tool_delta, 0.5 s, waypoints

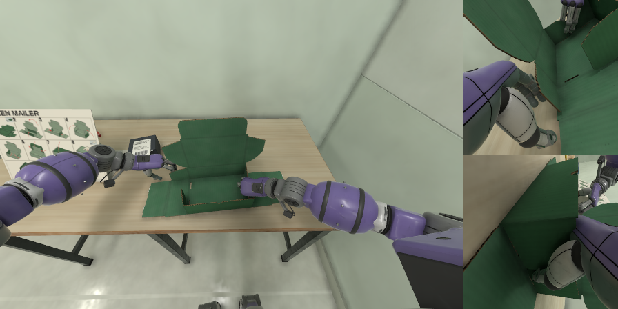R 60 548 346, -11 71 69, -99 -6 -10, 0, tips 13 39 124, 21 51 124, 6 51 125, -10 43 56. L -273 527 382, 23 96 16, -90 27 -34, 46, tips 15 -16 125, 24 -77 126, 6 -77 125, -10 -40 66. Base. Camera 572, 0 73 69, 100 0 0

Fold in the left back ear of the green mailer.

R508495510500497499501t507532484i498487494m499484491r500500500 L532502496488483528501t500500500i500500500m500500500r500500499
